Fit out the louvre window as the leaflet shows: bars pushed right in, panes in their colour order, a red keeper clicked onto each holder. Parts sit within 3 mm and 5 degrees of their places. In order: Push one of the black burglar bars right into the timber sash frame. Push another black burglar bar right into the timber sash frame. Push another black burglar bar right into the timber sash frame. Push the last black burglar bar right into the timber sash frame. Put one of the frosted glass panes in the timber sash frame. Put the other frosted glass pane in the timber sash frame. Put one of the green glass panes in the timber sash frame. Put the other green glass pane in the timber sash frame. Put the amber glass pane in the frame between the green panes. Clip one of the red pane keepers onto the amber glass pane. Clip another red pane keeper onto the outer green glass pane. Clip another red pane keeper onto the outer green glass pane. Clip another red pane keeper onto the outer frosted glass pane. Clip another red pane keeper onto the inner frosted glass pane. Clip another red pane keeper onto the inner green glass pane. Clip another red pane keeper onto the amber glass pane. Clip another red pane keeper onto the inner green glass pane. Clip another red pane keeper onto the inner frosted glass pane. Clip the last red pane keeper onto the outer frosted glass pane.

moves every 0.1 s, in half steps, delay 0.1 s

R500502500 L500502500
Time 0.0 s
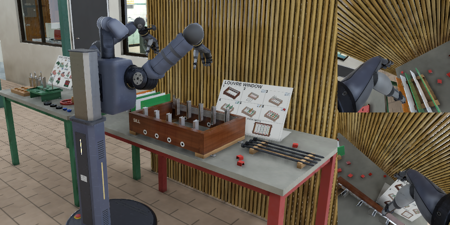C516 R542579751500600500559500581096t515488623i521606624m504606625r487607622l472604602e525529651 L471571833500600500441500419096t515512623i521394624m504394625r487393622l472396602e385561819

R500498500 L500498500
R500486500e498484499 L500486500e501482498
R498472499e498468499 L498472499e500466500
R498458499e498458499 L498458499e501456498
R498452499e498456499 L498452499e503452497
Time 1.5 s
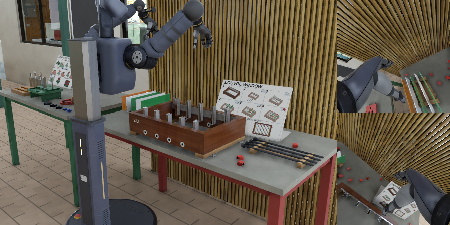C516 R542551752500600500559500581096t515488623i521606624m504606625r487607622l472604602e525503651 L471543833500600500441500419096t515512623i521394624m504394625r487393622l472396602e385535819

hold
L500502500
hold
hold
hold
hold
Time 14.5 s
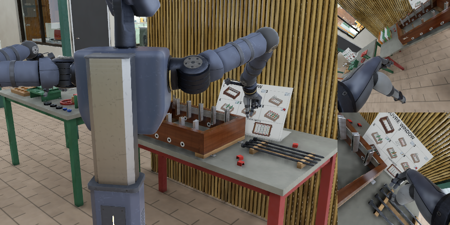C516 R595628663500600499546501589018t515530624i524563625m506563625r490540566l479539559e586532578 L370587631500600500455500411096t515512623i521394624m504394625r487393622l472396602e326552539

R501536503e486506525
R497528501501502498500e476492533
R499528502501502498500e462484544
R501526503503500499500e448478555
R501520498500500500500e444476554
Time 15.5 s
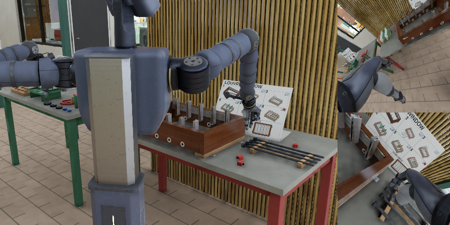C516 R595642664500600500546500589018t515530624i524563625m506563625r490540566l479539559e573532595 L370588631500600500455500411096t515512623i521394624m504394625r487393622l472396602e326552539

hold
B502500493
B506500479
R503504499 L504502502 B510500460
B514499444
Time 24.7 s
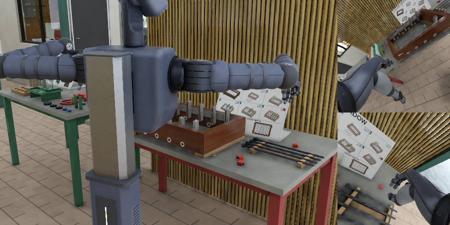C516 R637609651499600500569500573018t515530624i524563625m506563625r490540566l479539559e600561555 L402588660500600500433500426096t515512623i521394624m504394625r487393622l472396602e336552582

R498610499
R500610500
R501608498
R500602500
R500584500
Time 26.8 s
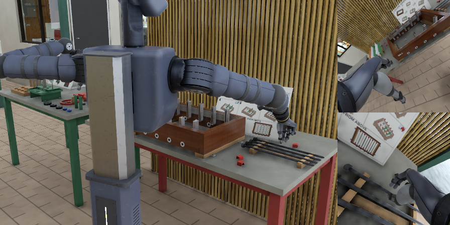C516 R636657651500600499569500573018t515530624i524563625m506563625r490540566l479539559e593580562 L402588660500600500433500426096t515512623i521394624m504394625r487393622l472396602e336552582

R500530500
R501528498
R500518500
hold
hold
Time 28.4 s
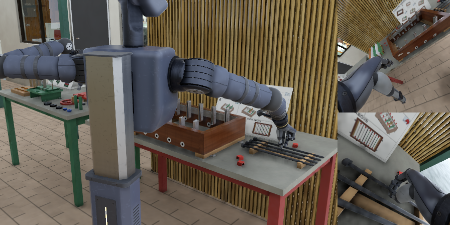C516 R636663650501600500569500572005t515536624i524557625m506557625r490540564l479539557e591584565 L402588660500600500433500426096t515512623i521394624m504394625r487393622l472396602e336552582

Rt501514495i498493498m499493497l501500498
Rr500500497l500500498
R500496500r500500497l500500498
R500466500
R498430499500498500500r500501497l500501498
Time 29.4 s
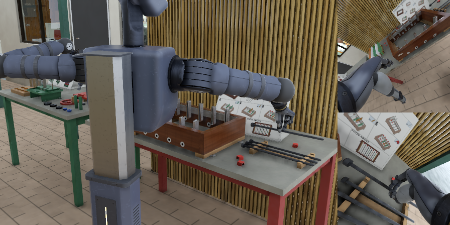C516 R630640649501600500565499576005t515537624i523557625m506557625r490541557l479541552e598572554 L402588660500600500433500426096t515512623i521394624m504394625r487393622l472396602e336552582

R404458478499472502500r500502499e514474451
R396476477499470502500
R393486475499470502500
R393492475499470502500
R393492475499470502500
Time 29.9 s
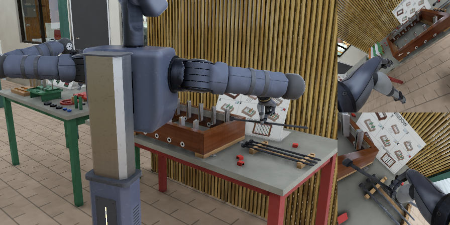C516 R605629643501600500544500590005t515537624i523557625m506557625r490543556l478541551e602567542 L402588660500600500433500426096t515512623i521394624m504394625r487393622l472396602e336552582

R390492476499470502500
R393492475499470502500
R395492476500470500500
R395492476500470500500e500494504
R392492477499470502500e499496513
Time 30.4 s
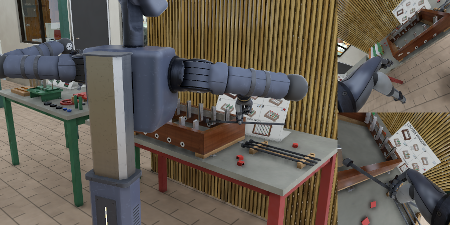C516 R576626636501600500518499598005t515537624i523557625m506557625r490543556l478541551e602567538 L402588660500600500433500426096t515512623i521394624m504394625r487393622l472396602e336552582

R392490477499470502500e498498519
R395490476499470502500e498498523
R395492476500470500500
R395492476500470500500
R395492476499470502500
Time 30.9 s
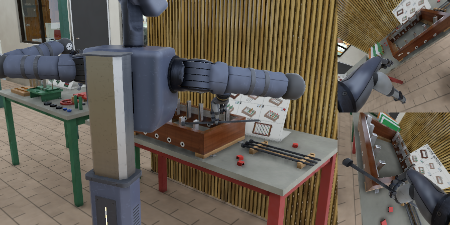C516 R547624630501600501490500599005t515537624i523557625m506557625r490543556l478541551e601567544 L402588660500600500433500426096t515512623i521394624m504394625r487393622l472396602e336552582

R395490476497470501500
R395490476500470500500
R395490476500470500500
R395492474499470502500e471506573
R395492476499470502500e466502579
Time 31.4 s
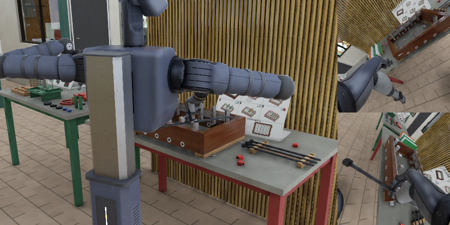C516 R519621623501600500462500593005t515537624i523557625m506557625r490543556l478541551e597571558 L402588660500600500433500426096t515512623i521394624m504394625r487393622l472396602e336552582

R395494476500470500500e457506584
R395504476500470500500e448512584
R398518477500472500500
R407540477499474502500
R419560480499478502500
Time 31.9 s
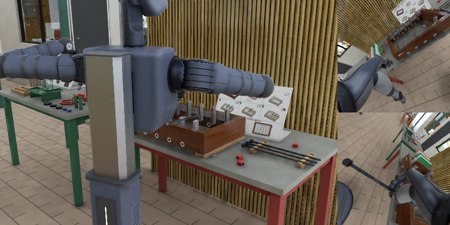C516 R490622616501600500438500579005t515537624i523557625m506557625r490543556l478541551e584575580 L402588660500600500433500426096t515512623i521394624m504394625r487393622l472396602e336552582

R440582486500482500500
R458596490502488501500
R479604493e480556486
R493604497499498502500
R500592500
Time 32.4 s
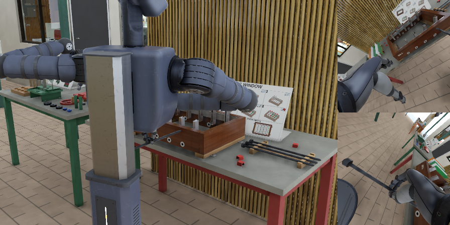C516 R475644613501600500428500569005t515537624i523557625m506557625r490543556l478541551e573591585 L402588660500600500433500426096t515512623i521394624m504394625r487393622l472396602e336552582

R501570498502500501500
R501540498
hold
hold
hold
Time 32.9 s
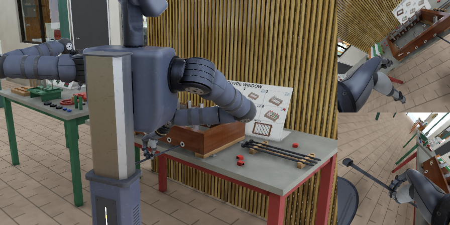C516 R475659612500600500427500569005t515537624i523557625m506557625r490543556l478541551e571599580 L402588660500600500433500426096t515512623i521394624m504394625r487393622l472396602e336552582

hold
hold
Rt501513496i499492497
hold
hold
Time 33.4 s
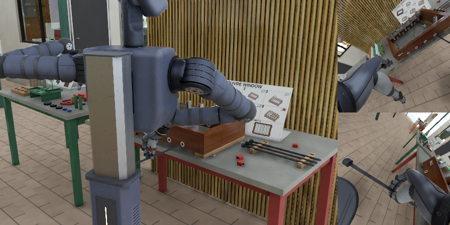C516 R475659613500600500428500569005t515537624i523557625m506557625r490543556l478541551e571599580 L402588660500600500433500426096t515512623i521394624m504394625r487393622l472396602e336552582

R505502509
R509504515
R508504512
hold
R500500500
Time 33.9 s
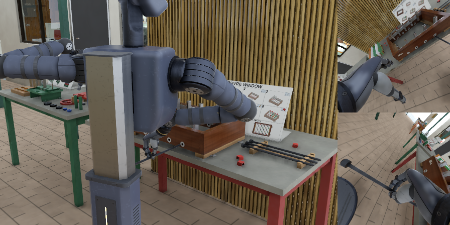C516 R476659615500600500428500569005t515536624i524556625m506557625r490543556l478541551e572598580 L402588660500600500433500426096t515512623i521394624m504394625r487393622l472396602e336552582

hold
hold
hold
hold
R505500494
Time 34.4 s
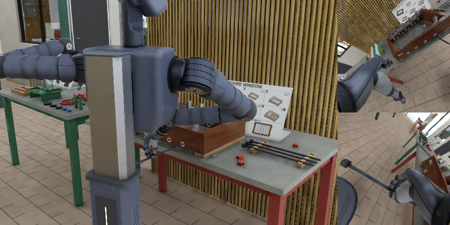C516 R476659615500600500428500569005t515536624i524556625m506557625r490543556l478541551e572598580 L402588660500600500433500426096t515512623i521394624m504394625r487393622l472396602e336552582

R509498489
hold
hold
hold
hold
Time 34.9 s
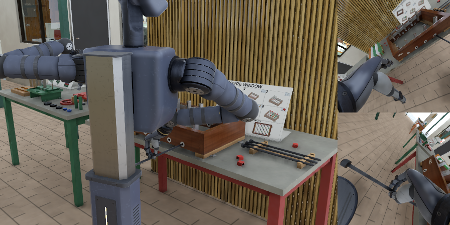C516 R477659613500600501428500569005t515536624i524556625m506557625r490543556l478541551e573598579 L402588660500600500433500426096t515512623i521394624m504394625r487393622l472396602e336552582

hold
hold
hold
R505500504
R509500509
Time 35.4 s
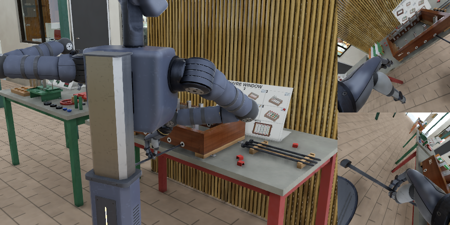C516 R477659613500600500428500569005t515536624i524556625m506557625r490543556l478541551e573598579 L402588660500600500433500426096t515512623i521394624m504394625r487393622l472396602e336552582

R512500512
R510500511
R508500506
R504500502
Re501490507
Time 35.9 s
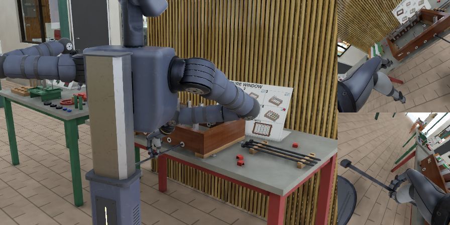C516 R480659616500600500428500569005t515536624i524556625m506557625r490543556l478541551e574596579 L402588660500600500433500426096t515512623i521394624m504394625r487393622l472396602e336552582

hold
Rt502514495
hold
hold
R499502497
hold
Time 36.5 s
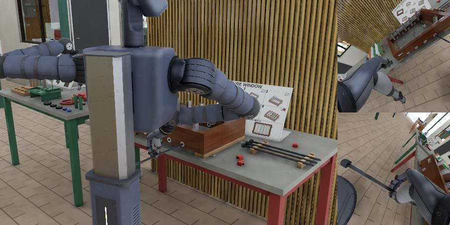C516 R480659616500600500428500569005t515536624i524556625m506557625r490543556l478541551e574595580 L402588660500600500433500426096t515512623i521394624m504394625r487393622l472396602e336552582

hold
hold
R507502514500502500500
R515502529500504500500
R526502539500504500500
R535500543
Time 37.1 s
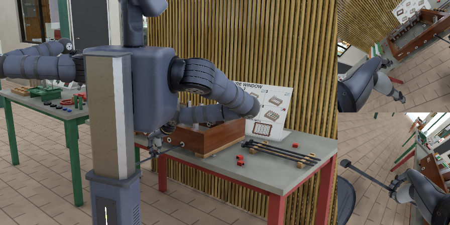C516 R481659619500600500429500570005t515536624i524556625m506557625r490543556l478541551e575594580 L402588660500600500433500426096t515512623i521394624m504394625r487393622l472396602e336552582

R545500550
R551500552
R552500555e516456509
R552500555e512456512
R548500549e510460511
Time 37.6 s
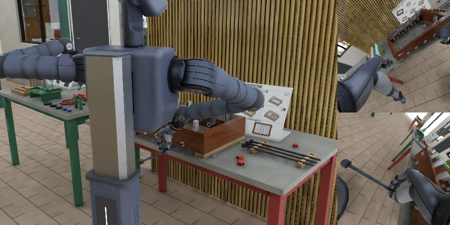C516 R493659632500600500429500571005t515536624i524556625m506557625r490543556l478541551e579586581 L402588660500600500433500426096t515512623i521394624m504394625r487393622l472396602e336552582

R540500538e507468510
R523500522
hold
hold
hold
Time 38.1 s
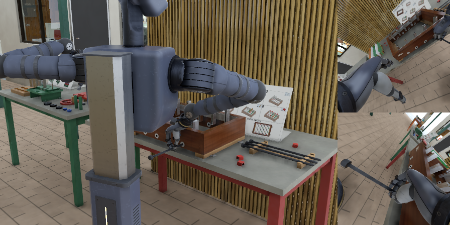C516 R501659640500600500429500571005t515536624i524556625m506557625r490543556l478541551e580580583 L402588660500600500433500426096t515512623i521394624m504394625r487393622l472396602e336552582

R500502500t501507498i499496499m500497499
Rt499500500i500499500m500499500
Rt500499500i500501500m500501500
Rt500497500i500503500m500503500
Rt500495500i500505500m500505500
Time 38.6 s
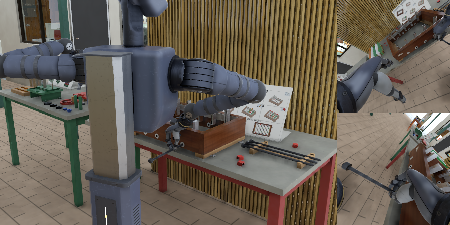C516 R501659640500600500429500571005t515536624i524556625m506557625r490543556l478541551e580580583 L402588660500600500433500426096t515512623i521394624m504394625r487393622l472396602e336552582

Rt500494500i500507500m500506500r500499502l500499502
Rm500505500r500500504l500499503
Rr500499504
R500502500r500498506l501499505
Rr500498505
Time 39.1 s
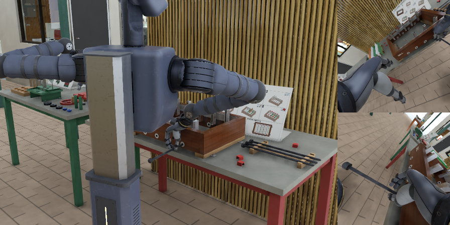C516 R501659640500600500429500571019t514530624i524564625m506564625r490543559l478540554e580580583 L402588660500600500433500426096t515512623i521394624m504394625r487393622l472396602e336552582

R500486500t500501500i500499500m500499500r500499504l501499504
R499460497r500500502l500500502
R492442483r500500502
R482442459l500500501
R472448441
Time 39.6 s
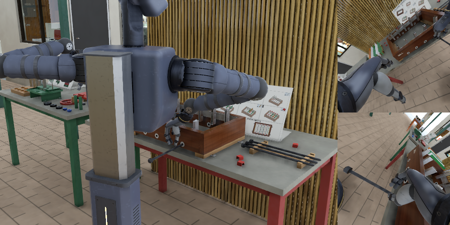C516 R500652639500600501429500571018t515530624i524563625m506564625r490541565l479539559e582576583 L402588660500600500433500426096t515512623i521394624m504394625r487393622l472396602e336552582

R469452433e511486490
R473470439
R477498454
R487516472
R494512489
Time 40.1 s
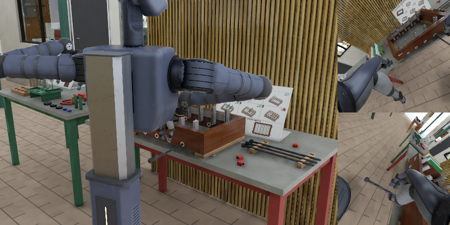C516 R493642624500600501429500571018t515530624i524563625m506563625r490541566l479539560e585576579 L402588660500600500433500426096t515512623i521394624m504394625r487393622l472396602e336552582

R499504497
hold
hold
B504500504
B517500516
B532501530
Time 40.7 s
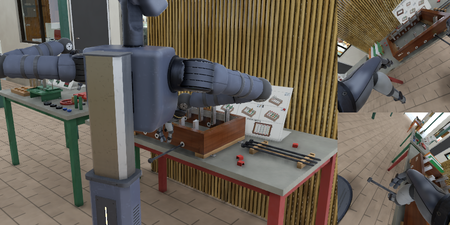C516 R493643623500600501429500570018t515530624i524563625m506563625r490541566l479539560e584578580 L402588660500600500434500425096t515512623i521394624m504394625r487393622l472396602e336552582

L502506510 B541501538
L501508512 B541501537
R499504502 B531501529
B515500515
L498496486
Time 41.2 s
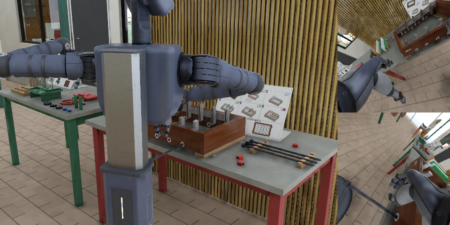C516 R489644645500600500421500561018t515530624i524563625m506563625r490541566l479539560e585578612 L395588671500600499443499418096t515512623i521394624m504394625r487393622l472396602e338552583

hold
hold
hold
hold
R500502500
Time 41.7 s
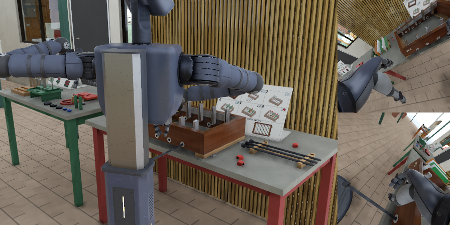C516 R489643644500600500421500561018t515530624i524563625m506563625r490541566l479539560e585578613 L394588670500600500444500417096t515512623i521394624m504394625r487393622l472396602e338552584

hold
hold
hold
R512464508
R526428516501502498500
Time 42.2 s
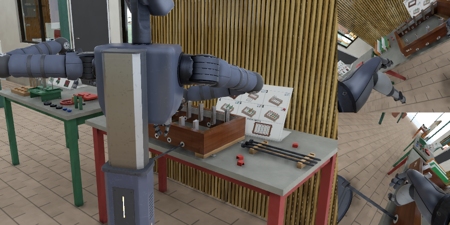C516 R489643644500600500420500561018t515530624i524563625m506563625r490541566l479539560e585578613 L394588670500600500444500417096t515512623i521394624m504394625r487393622l472396602e338552584

R548424529503504499500
R569438541503506499500
R584448552503506497500
R589456556502506496500
R590468557502506496500e528450462
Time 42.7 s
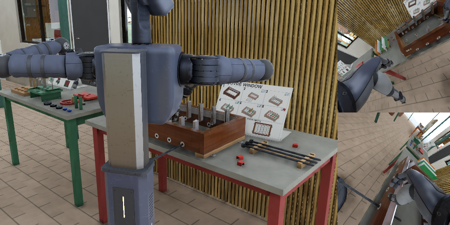C516 R503625653502600503423499564018t515530624i524563625m506563625r490541566l479539560e594562607 L394588670500600500444500417096t515512623i521394624m504394625r487393622l472396602e338552584

R589486556503508497500
R582522551503508497500
R572556544503506497500
R550588530
R528604515501502498500
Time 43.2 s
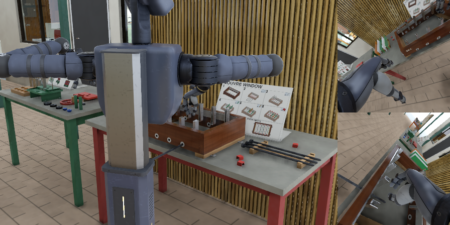C516 R526626667504600505427500568018t515530624i524563625m506563625r490541566l479539560e600558599 L394588670500600500444500417096t515512623i521394624m504394625r487393622l472396602e338552584

R510598507e489542510
R502578501e488530512
R499546497
hold
R500502500
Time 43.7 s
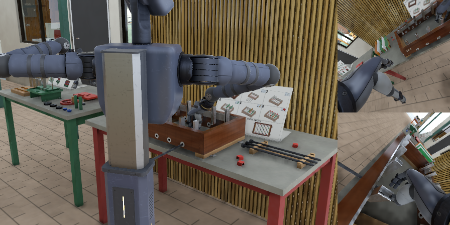C516 R529648670505600505428500569018t515530624i524563625m506563625r490541566l479539560e598568600 L394588670500600500444500417096t515512623i521394624m504394625r487393622l472396602e338552584

hold
hold
R500502500
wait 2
R502526501
R503548503500502500500
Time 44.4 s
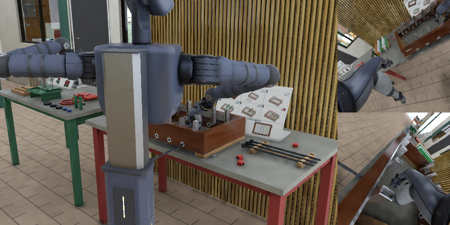C516 R530648670505600506428500569018t515530624i524563625m506563625r490541566l479539560e598568600 L394588670500600500444500417096t515512623i521394624m504394625r487393622l472396602e338552584

R503550503
R502538501
R501524498
hold
hold
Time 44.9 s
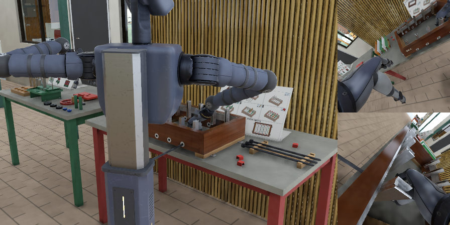C516 R530658670505600505428500570018t515530624i524563625m506563625r490541566l479539560e596574601 L394588670500600500444500417096t515512623i521394624m504394625r487393622l472396602e338552584

Rt500504500i500496500m500496500
R500502500i500495500m500495500
Rt500504500i500495500m500495500
Rt500504500i500495500m500495500
Rt500504500i500495500m500495500
Rt500499500i500499500m500497500
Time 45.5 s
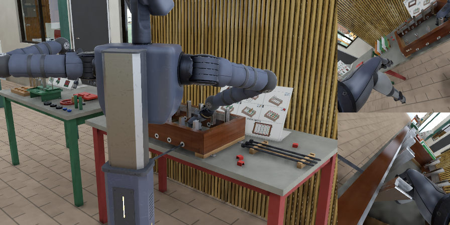C516 R530658670505600505428500570008t515534624i524558626m506558626r490541566l479539560e596574601 L394588670500600500444500417096t515512623i521394624m504394625r487393622l472396602e338552584

Rt501507497i499497498m500497498r500500499l500500499
Rt502515494i498493497m499494496r500500497l500500497
Rt502521492i498491496m499492495l501500497
Rt502519493r500500497
Rr500500497l501501498
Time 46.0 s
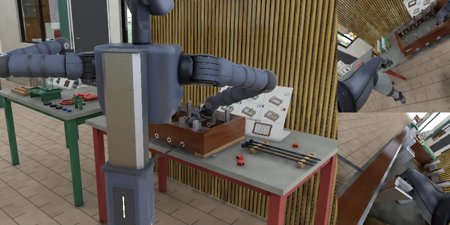C516 R530658670505600505428500570005t515536624i524556625m506556625r490541564l479539557e596574601 L394588670500600500444500417096t515512623i521394624m504394625r487393622l472396602e338552584

Ri498491497l501501498
Rr500500497l500500498
Rl500500498
Rm500491496r500501497l500500498
hold
R499500502r500501498l500501498
hold
Rr499501498
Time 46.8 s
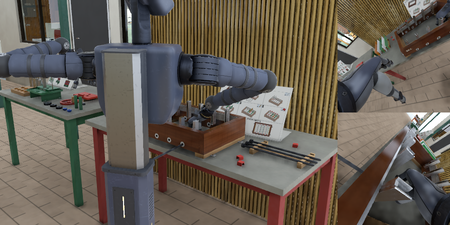C516 R530658670505600505428500570005t515536624i524556625m507556625r490541558l479541552e596574601 L394588670500600500444500417096t515512623i521394624m504394625r487393622l472396602e338552584

hold
hold
R507508510494498504500
R517514521489498510500
R529512533
R537506539498500504500
